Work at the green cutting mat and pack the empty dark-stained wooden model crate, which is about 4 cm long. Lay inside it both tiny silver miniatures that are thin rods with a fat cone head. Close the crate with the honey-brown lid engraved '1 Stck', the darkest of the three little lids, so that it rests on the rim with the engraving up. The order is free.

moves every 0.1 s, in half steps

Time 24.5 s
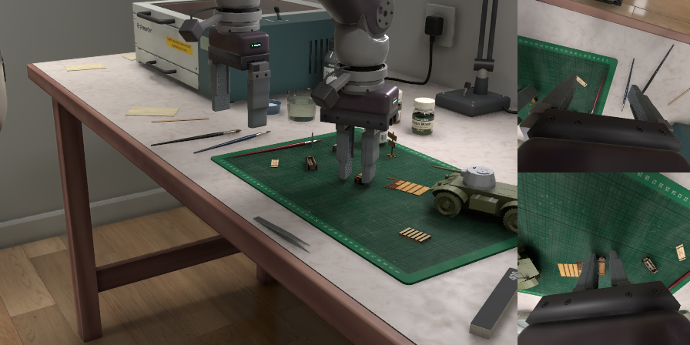C522 R535588472502600504411500546024e491497427 L492576497499600500445500583094e448468478

hold
R499496496
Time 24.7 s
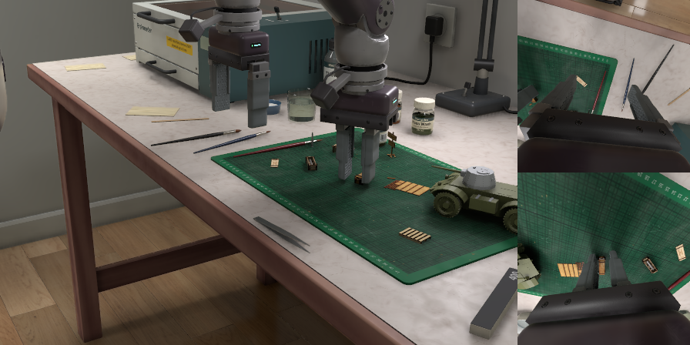C522 R535588472502600504411500546024e491497427 L492576497499600500445500583094e448468478

R501496494
hold
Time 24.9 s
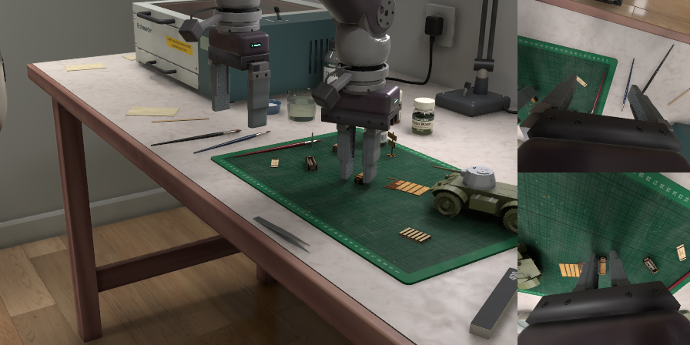C522 R536588471502600504411500546024e491497426 L492576497499600500445500583094e448468478

hold
hold
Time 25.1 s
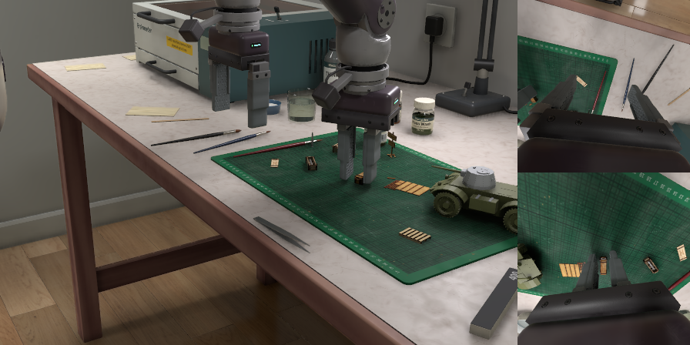C522 R536588471502600504411500546024e491497426 L492576497499600500445500583094e448468478

R498490498502500500516
R498482498
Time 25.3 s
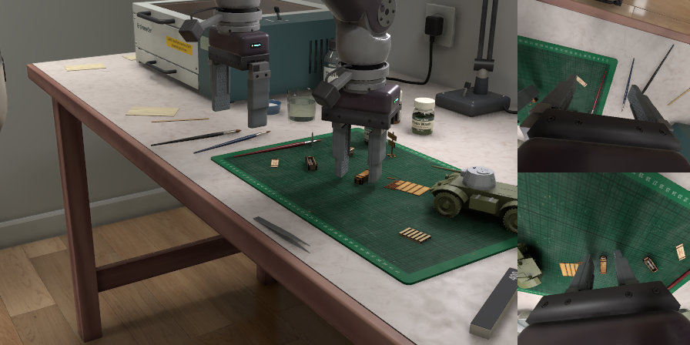C522 R536587471502600505411500546040e491496426 L492576497499600500445500583094e448468478

R497470496
R497462496
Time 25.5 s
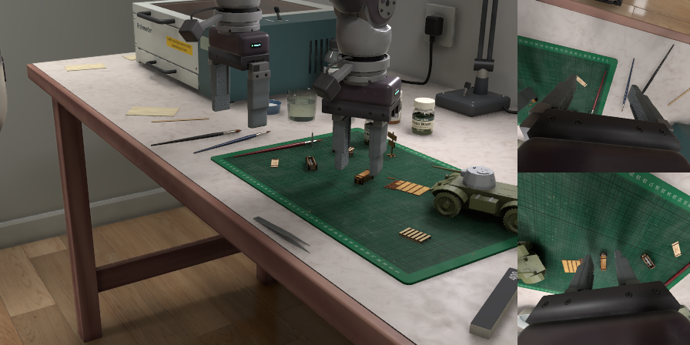C522 R536584471502600505411500546040e491493426 L492576497499600500445500583094e448468478

R495452493
R493448491
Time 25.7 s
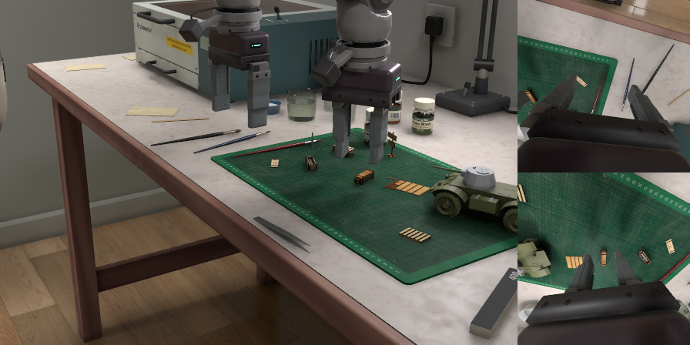C522 R535579470502600505411500546040e491489425 L492576497499600500445500583094e448468478

R495452491
R495462491
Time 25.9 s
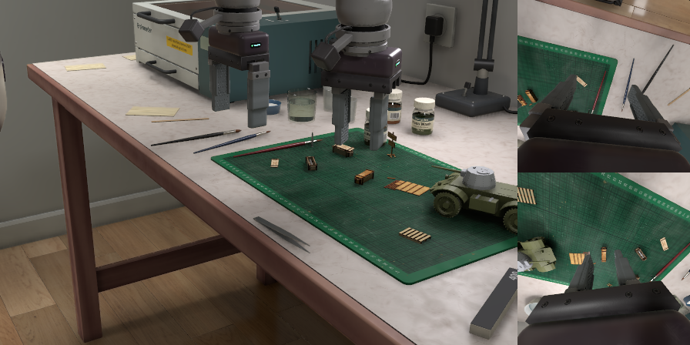C522 R535574470503600505411500546040e490484425 L492576497499600500445500583094e448468478

R495476493
R495486497
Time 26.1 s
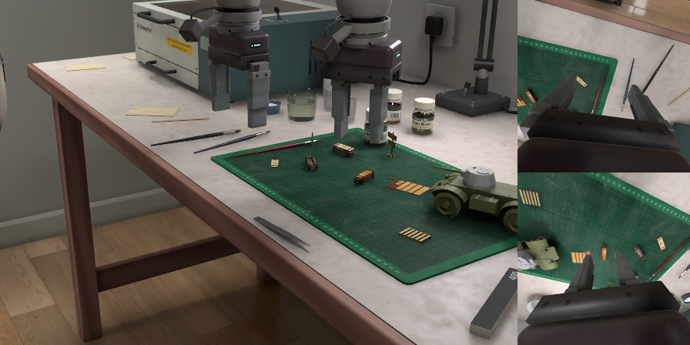C522 R534572469502600505411500546040e490481424 L492576497499600500445500583094e448468478

R498494498
hold
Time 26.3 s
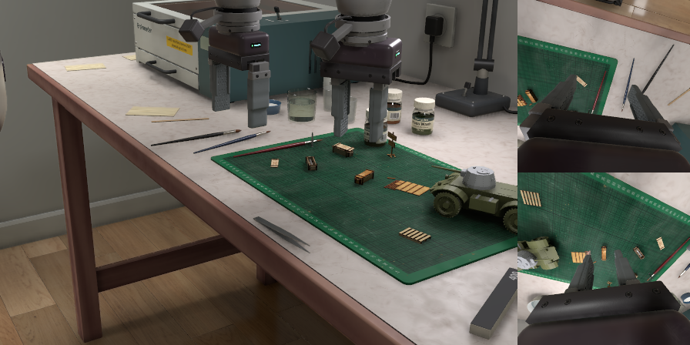C522 R534572469502600505411500546040e490481424 L492576497499600500445500583094e448468478

hold
hold
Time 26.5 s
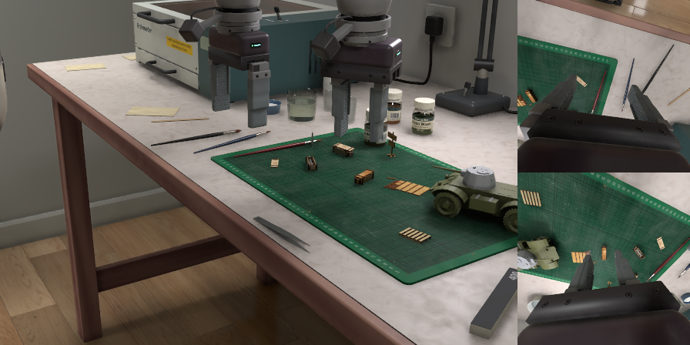C522 R535572469502600505411500546040e490481424 L492576497499600500445500583094e448468478

hold
hold
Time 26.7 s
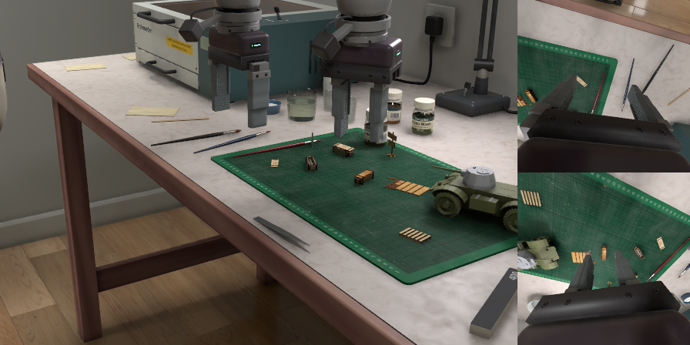C522 R535572469502600505411500546040e490481424 L492576497499600500445500583094e448468478

hold
hold
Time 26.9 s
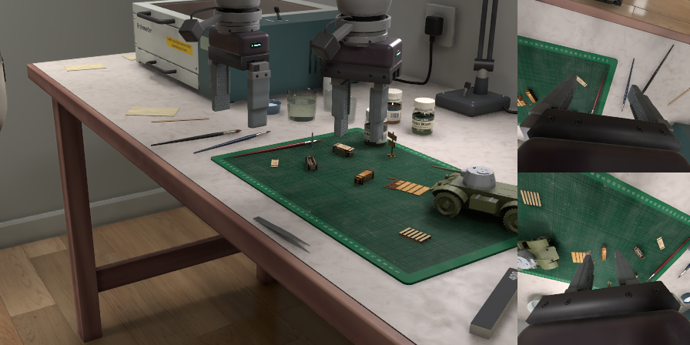C522 R535572469502600505411500546040e490481424 L492576497499600500445500583094e448468478

hold
hold
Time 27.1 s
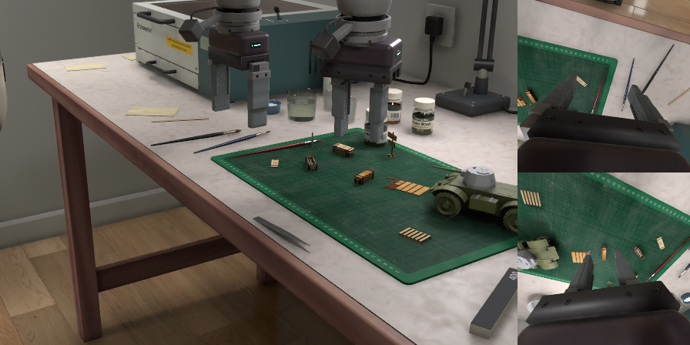C522 R535572469502600505411500546040e490481424 L492576497499600500445500583094e448468478

done
